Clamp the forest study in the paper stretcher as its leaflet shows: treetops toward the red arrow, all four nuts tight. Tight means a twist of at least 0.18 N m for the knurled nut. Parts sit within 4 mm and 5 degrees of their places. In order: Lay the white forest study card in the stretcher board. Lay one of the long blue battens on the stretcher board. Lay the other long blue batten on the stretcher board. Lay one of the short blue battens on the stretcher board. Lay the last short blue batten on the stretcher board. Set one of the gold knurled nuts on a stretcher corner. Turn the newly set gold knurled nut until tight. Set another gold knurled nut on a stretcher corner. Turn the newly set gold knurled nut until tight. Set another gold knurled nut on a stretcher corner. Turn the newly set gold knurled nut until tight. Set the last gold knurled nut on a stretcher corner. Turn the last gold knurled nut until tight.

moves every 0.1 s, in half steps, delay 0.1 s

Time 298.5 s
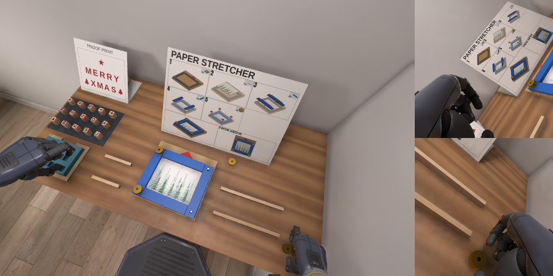C562 R565664244500600500533500594023t516520607i517573608m506543574r490540566l478539559e526597150 L414622297524587543430546446019t517477607i517429608m507457574r490460566l479461559e397602191

R498518500
R500512498
hold
R498500500
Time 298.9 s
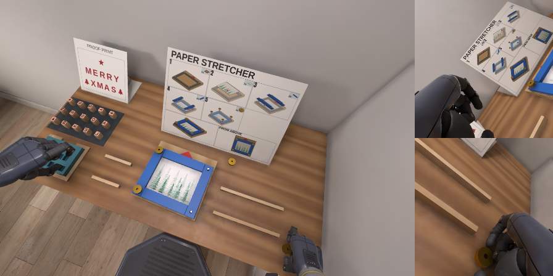C562 R565668244500600500533500594023t516520607i517573608m506543574r490540566l478539559e526598151 L414622297524587543430546446019t517477607i517429608m507457574r490460566l479461559e397602191

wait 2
Rt501504500i501496500
Rt501505500i501495500
hold
Rt500503500i500495500
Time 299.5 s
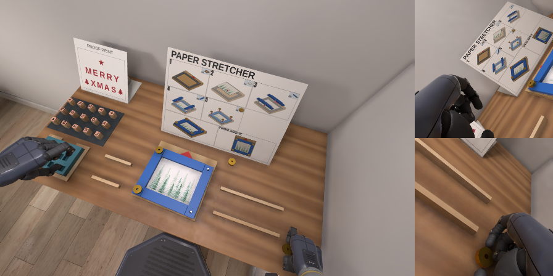C562 R564668244500600500533500594019t517523607i517570608m506543574r490540566l478539559e526598151 L414622297524587543430546446019t517477607i517429608m507457574r490460566l479461559e397602191

Rt500502500i500495500
Ri500495500
Rt501502500i501495500
Rt501503500i500501500
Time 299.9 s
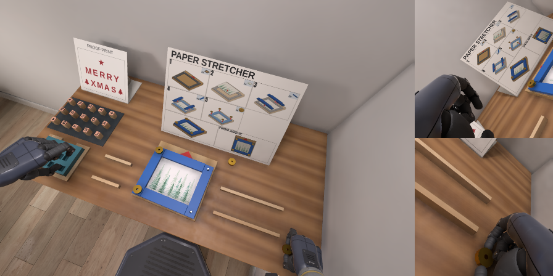C562 R564668244500600500533500594013t517526607i517565608m506543574r490540566l478539559e526598151 L414622297524587543430546446019t517477607i517429608m507457574r490460566l479461559e397602191

Rt500501499i500499499
Rt500503498i501496498m500500497r500500498l501501498
Rr500500497
Rt500504498i501494498m500500497r500500497l501501497
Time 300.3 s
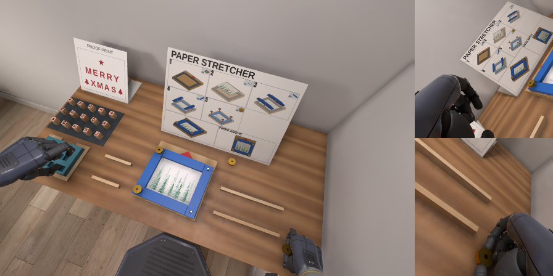C562 R564668244500600500533500594012t517527606i518564608m506543573r490540565l479539559e526598151 L414622297524587543430546446019t517477607i517429608m507457574r490460566l479461559e397602191

Rt500504499m500500497r500500497
R500496500t500503499m500500497r500500497l500500498
R500492500m500500497r500500497l500500498
R500480500m500500497r500500497l500500498
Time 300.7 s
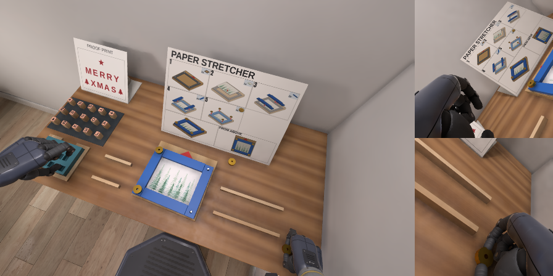C562 R564668244500600500533500594010t517528606i518564608m506543569r490540562l479540556e526598151 L414622297524587543430546446019t517477607i517429608m507457574r490460566l479461559e397602191

R500468500e505492492
R498454500m500500497r500501497l500501498e505490490
R498440500e505490490
R500434498e505490490
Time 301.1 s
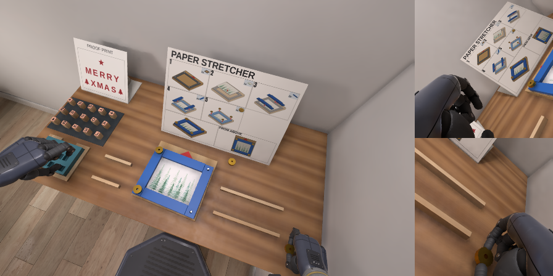C562 R564661245500600500533500594010t518529606i518564608m506544566r490540559l479540553e526596150 L414622297524587543430546446019t517477607i517429608m507457574r490460566l479461559e398602191

R500438498m500501498r500501499l500501498e507490493
R498452500e506494497
R498470500e504498498
R500484500r499501499e504498500
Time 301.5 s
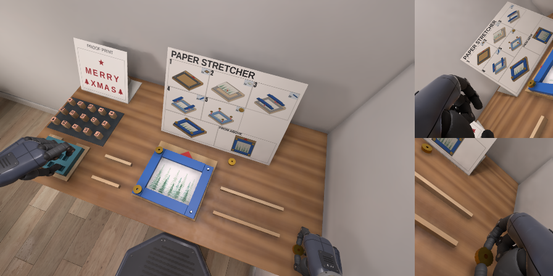C562 R564649244500600500533500594011t518529606i518564608m506544563r490541557l478542551e527594148 L414622297524587543430546446019t517477607i517429608m507457574r490460566l479461559e397602191

hold
hold
hold
R488496503502498498500 L510506501498496500500t499508501i499492501
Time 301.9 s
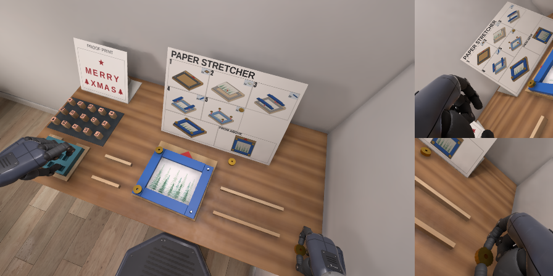C562 R565647244500600500533500594011t518529606i518564608m506545563r490542556l478542551e528594148 L414622297524587543430546446019t517477607i517429608m507457574r490460566l479461559e397602191

R473492508506494497500 L526514504492492499500t498513509i498484513
R453486514513486493500 L547526508484488499500t498516515i498483516
R436482517519480490500 L565534510480482496500t499511514
R426478520521478488500 L573538510476480496500
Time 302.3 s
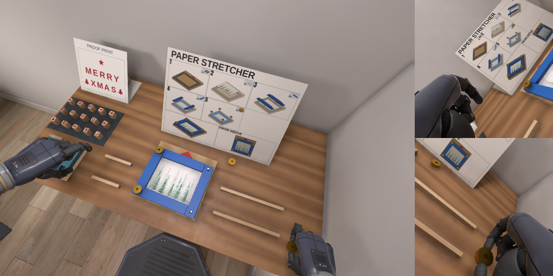C562 R557645247504600507526492596011t518529606i518564608m506545563r490542556l478542551e525593146 L422627299522590537434542438042t515492619i515412622m507457574r490460566l479461559e397602190

R422476523523476488500 L575538512474480496500
R420476525523476488500 L569534514472482494500t500501500
R420478523523476488500 L559530513473484492500t500501500
R420482525519474490500 L549528510471486487500
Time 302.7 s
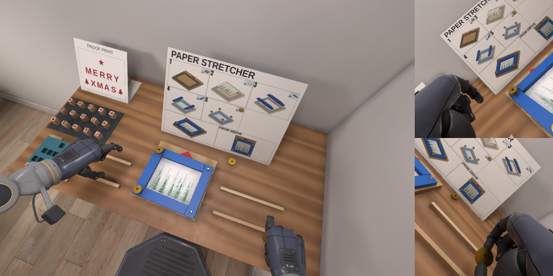C562 R541639253511596525507474596011t518529606i518564608m506545563r490542556l478542551e520588140 L438635301522595522445530422046t515495623i515411624m507457574r490460566l479461559e398605195

R422488525513474493500 L543526510469488487500
R421496527500476496500 L543526510469488487500
R423506530488476499500 L543526510469488485500
R423514532480474502500 L541526510471490485500
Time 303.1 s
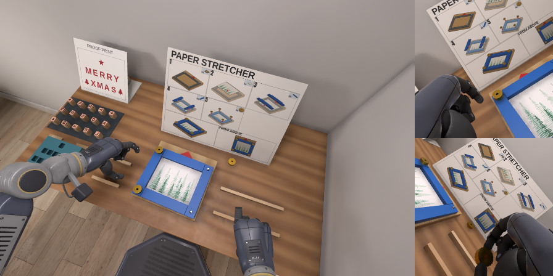C562 R524638259510594532488469594011t518529606i518564608m506545563r490542556l478542551e519589140 L448641302530595502456515412047t515496623i515411624m507457574r490460566l479461559e402610204

R421518531476474504500 L537528509473490488500
R423520532474476504500 L532532507479492490500
R423522530474476504500 L522534504485494493500
R427522528476478504500 L510528501
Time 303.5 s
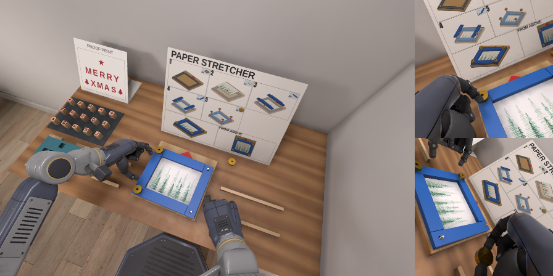C562 R507642266504599516470486594011t518529606i518564608m506545563r490542556l478542551e520602155 L456648303538592487462502407047t515496623i515411624m507457574r490460566l479461559e404613213

R436526525478480504500 L502520498498500498500
R450532518484486503500
R469538509490490501500 L498502498500500500500
R486532503
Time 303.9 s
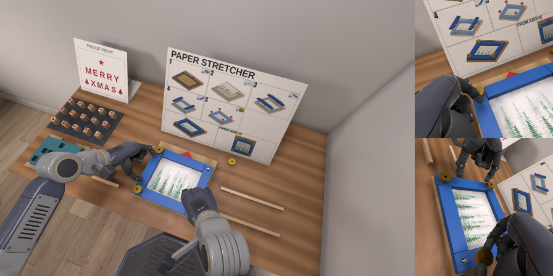C562 R494649270501600501458499591011t518529606i518564608m506545563r490542556l478542551e518611171 L457651303539591484463500407047t515496623i515411624m507457574r490460566l479461559e404614214

R496522500
R500512498
hold
hold
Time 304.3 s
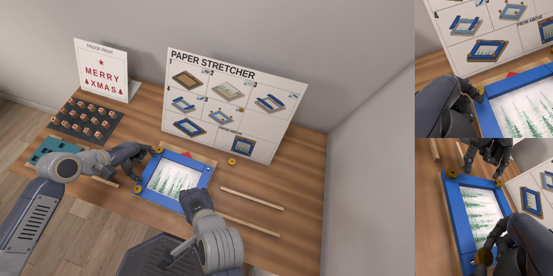C562 R493654271500600500457500590011t518529606i518564608m506545563r490542556l478542551e518611172 L457651303539591485463500407047t515496623i515411624m507457574r490460566l479461559e404614214

hold
R500502498 L500504498
R500508498 L500510498
R502516498 L500516498
R502518498 L500518498
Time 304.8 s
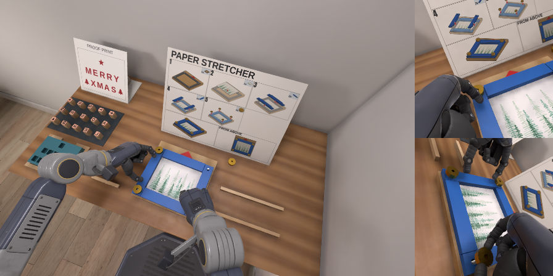C562 R493655271500600500457500590011t518529606i518564608m506545563r490542556l478542551e518611172 L457653303539591485463500407047t515496623i515411624m507457574r490460566l479461559e404614214

R500516498t499502499i501493497r500501500 L500518498
R498512498 L500514498
R500510498 L498510498
R500506498 L498512496t497500500
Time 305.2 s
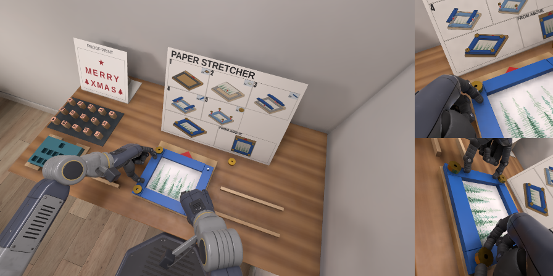C562 R494658270500600500457500590011t517528607i518564608m506545563r490543556l478542551e518611172 L457656304539591485463500407047t516496623i515411624m507457574r490460566l479461559e404614214

L500514496
L500516496
Lt495500500
hold
L501516494500500500500t494499500
hold
Rt501505498i501495498m500500501 Lt493499499
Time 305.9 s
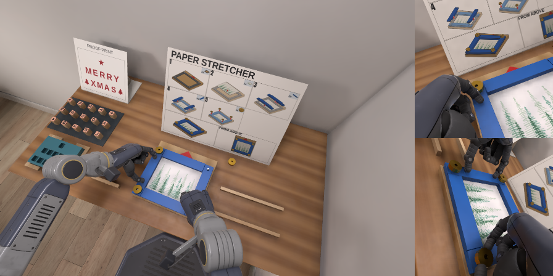C562 R494659270500600500457500590011t517528607i518564608m506545563r490543556l478542551e518611172 L457656304539591484463500407047t516496623i515411624m507457574r490460566l479461559e405614214

Rt500500499i500502500m500500502r500500501l500500501
Rt500497500i500505500m500500503r500499502l500499502
Rt497497500i503504500r500499503
Rt492499500i508501500m500500502l501499502 Lt494499500
R500500502t488502500i512497500m500500502r500500502l501500502 Lt495499500
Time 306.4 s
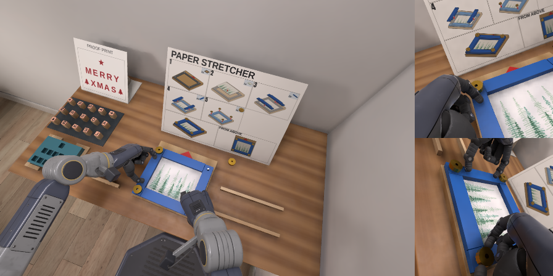C562 R494659270500600500457500590015t517526607i518568608m506544565r490542558l478541552e518611172 L457656304540591484463500407048t516496623i515411624m507457574r490460566l479461559e404614214

Rt488504500i510495500r500500502
Rt494504500i505494499m500500502
Rt500506500i499493499l500500501 Li500500501
Rt505508499i496492498r500500501
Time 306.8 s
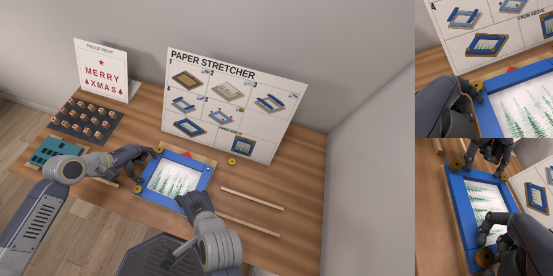C562 R494659270500600500457500590010t504529607i531563608m506544568r490542561l478541554e518611172 L457656304540591484463500407047t516496623i515411624m507457574r490460566l479461559e404614214

Rt506507499i496494498 Lt496499501
Rt505505499i496495498
R500500500500500502500t506504498m500500501
Rt506504498i495496498 Lt496499500
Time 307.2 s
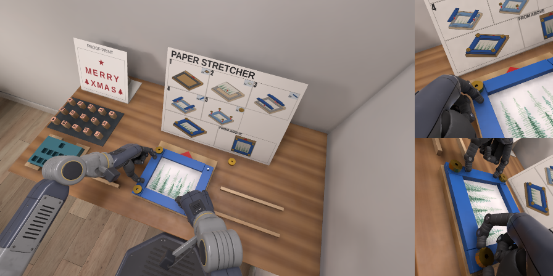C562 R494659270500600500457500590005t506532607i529560607m506544568r490542561l478541555e518611172 L457656304540591485463500407047t516496623i515411625m507457574r490460566l479461559e404614214

Rt507504498i495496498
Rt508503498i494496498r500500501 Li500498500
Rt508503497i494495497 Lt496499500i500498499
Rt509503497i495495497l501500501
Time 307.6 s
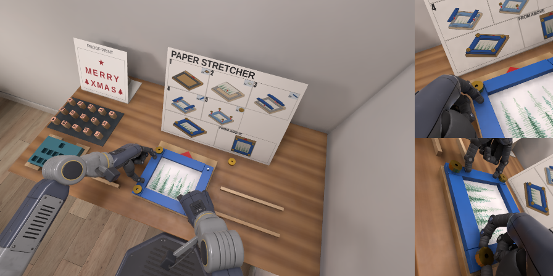C562 R494659270500600500457500590007t509532608i525563609m506544569r490542562l478541555e518611172 L457656304540591485463500407047t516496623i515411625m507457574r490460566l479461559e404614214

Ri496494497
Rt504498499i497499499
Rt502497499i499501499 Lt496500500
Rt501496499i500503499
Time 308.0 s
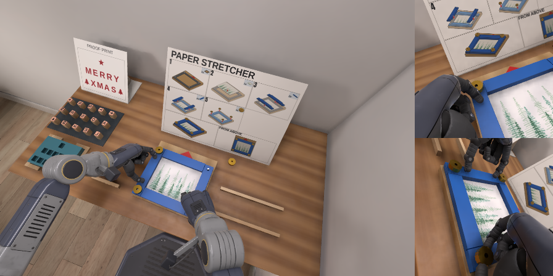C562 R494659270499600500457499590011t516529607i518565608m506544569r490542562l479541556e518611172 L457656304539591484463500407047t516496623i515411624m507457574r490460566l479461559e405614214

Rt499498499i502503499 Li500499500
Rt494499500i506501500
Rt489501500i510498500 Lt496500500
Rt487503500i511495500
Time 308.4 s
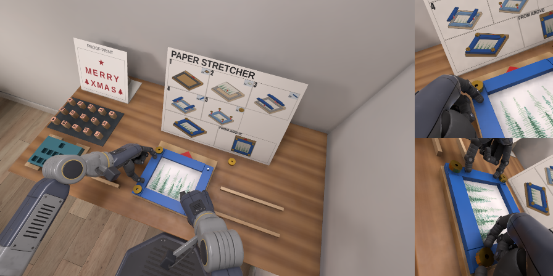C562 R493659270499600500457500590016t515526607i520568607m506544569r490542562l479541556e518611172 L457656304539591484463500407047t517496623i515411624m507457574r490460566l479461559e405614214

Rt491504500i507495500
Rt498506500i502494500
Rt504508499i497493498
Rt506508499i496492498
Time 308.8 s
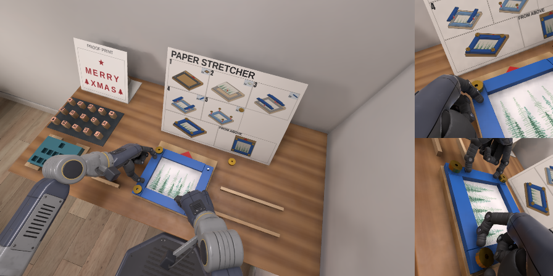C562 R493659270499600500457500590009t503530607i530562608m506544569r490542562l479541556e518611172 L457656304539591484463500407047t517496623i515411624m507457574r490460566l479461559e405614214

Rt506505499i496495498
hold
Rt506503499i495496498 Li499499501
Rt507503498i495496498
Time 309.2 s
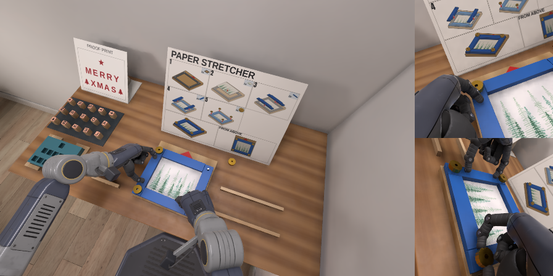C562 R494659270499600500457500590005t506532607i528560608m506544569r490542562l479541556e518611172 L457656304539591484463500407047t517496623i515411624m507457574r490460566l479461559e405614214

Rt508503498i494497498
Rt508503497i494496497
Rt508503497i495495497
R498502502t507503497i496494497
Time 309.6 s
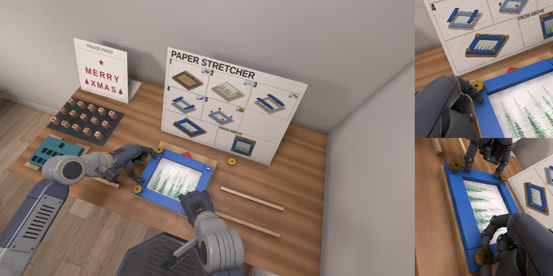C562 R494659270499600500457500590008t511531608i523564609m506544569r490542562l479541556e518611172 L457656304540591485463500407047t516496623i515411625m507457574r490460566l479461559e404614214

Rt506504497 Lt497501500i500499499
Rt502498499i498500499 Lt497500500
Rt501496499i499503499
Ri500504500 Lt497500501
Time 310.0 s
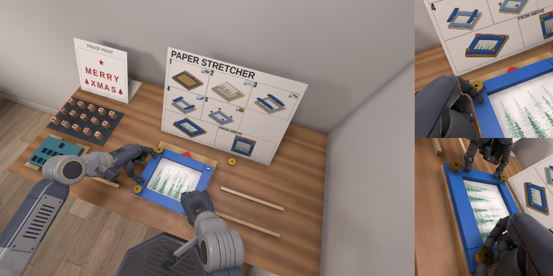C562 R494659270499600500457499590011t517529607i518565608m506544569r490542562l479541556e518611172 L457656304539591484463500407047t517496623i515411624m507457574r490460566l479461559e404614214

Rt496498500i504503500 Lt497499501
Rt491500500i509500500
Rt487502500i512496500
Rt489503500i510495500
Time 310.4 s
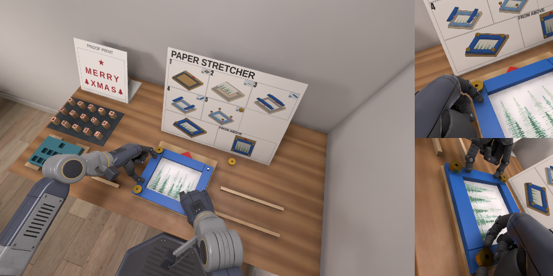C562 R493659270499600500457500590016t513526607i522568608m506544569r490542562l479541556e518611172 L457656304539591484463499407048t517496624i515411624m507457574r490460566l479461559e405614214

Rt495505500i504494500
Rt502507500i499493499 Lt497499500
Rt505509499i495492498
Rt506506499
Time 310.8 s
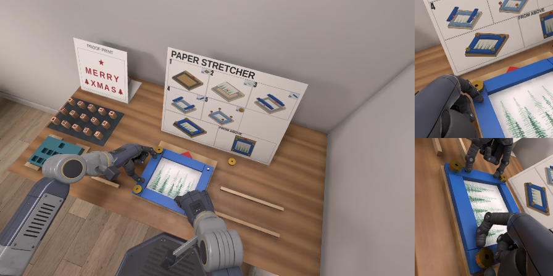C562 R493659270499600500457500590007t504531607i530561608m506544569r490542562l479541556e518611172 L457656304539591484463499407047t517496624i515410624m507457574r490460566l479461559e405614214

hold
Rt506504498i496496497
Rt507504498 Li499500501
Rt508503498i495497497 Lt497499500
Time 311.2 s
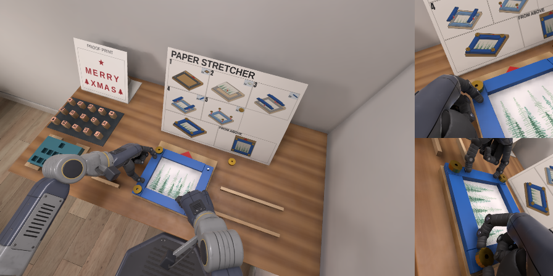C562 R493659270500600500457500590005t506532607i528560608m506544569r490542562l479541556e518611172 L457656304539591484463499407048t517496624i515410624m507457574r490460566l479461559e405614214

Rt508503498i494496498
Rt509503497i494496497
Rt508503497i495494497
Rt507504497i496494497
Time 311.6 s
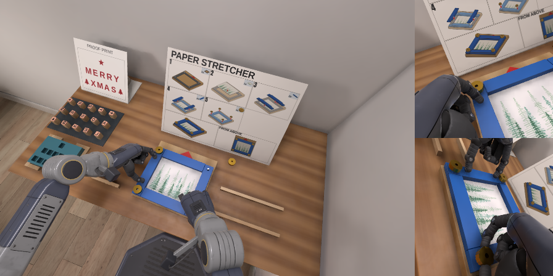C562 R494659270499600500457500590008t512531608i522564608m506544569r490542562l479541556e518611172 L457656304539591485463500407047t517496624i515411625m507457574r490460566l479461559e405614214

Rt503498499i497499499
Rt502497499i499502499 Li500500499
Rt501497499i500504499 Lt497498500
Rt498498500i503503500
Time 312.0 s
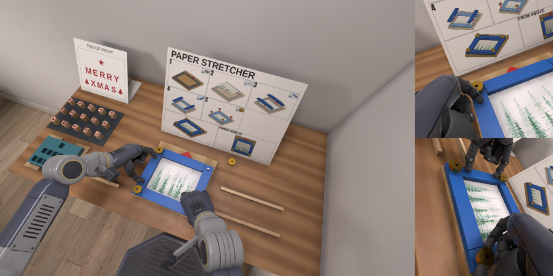C562 R493659270499600500457500590012t517528607i517566608m506544569r490542562l479541556e518611172 L457656304539591485463500407047t517496624i515411624m507457574r490460566l479461559e404614214

Rt493499500i507501500 Lt497498500
Rt488501500i511497500
Rt488503500i511495500
Rt492505500i506495500 Lt497497500
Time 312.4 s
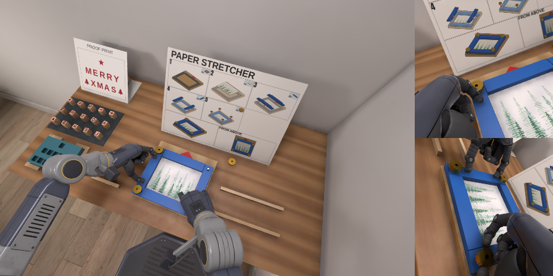C562 R493659270499600500457500590015t511526607i525568607m506544569r490542562l479541556e518611172 L457656304539591484463500407048t517496624i515410624m507457574r490460566l479461559e405614214

Rt499506499i501494499
Rt504508499i496492499
Rt505508498i495492498 Lt497496500
Rt506505499
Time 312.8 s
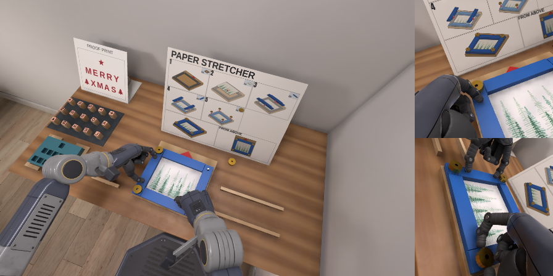C562 R493659270500600500457500590006t505532607i530560607m506544569r490542562l479541556e518611172 L457656304539591484463500407048t517496623i515410624m507457574r490460566l479461559e405614214

Ri496496498 Li500501501
Rt507504498 Lt497496500
Rt507504498i495497498
Rt508503497i494496497 Lt498495500i500502500
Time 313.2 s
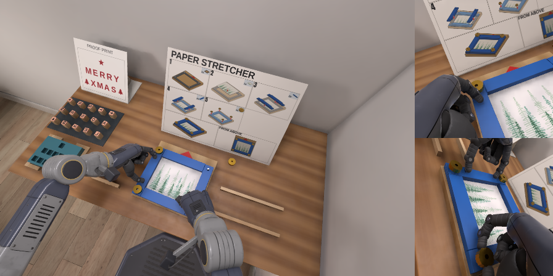C562 R493659270500600500457500590005t507532608i527561608m506544569r490542562l479541556e518611172 L457656304539591484463500407047t517496623i515410624m507457574r490460566l479461559e404614214

Rt509503497i494496497 L502516496i500502500
Rt509503497i495495497
Ri496494497 Lt498494500
Rt505504497
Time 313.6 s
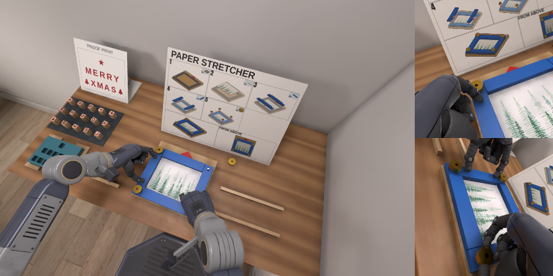C562 R494659270500600500457500590009t514531608i521565608m506544569r490542562l479541556e518611172 L457656304539591484463500407047t517495623i515410624m507457574r490460566l479461559e404614214

Rt502498499i499501499 Li500503500
Rt501496499i500504499
Rt499497500i501504500 Lt498493500
Rt495498500i505502500 Lt498493501
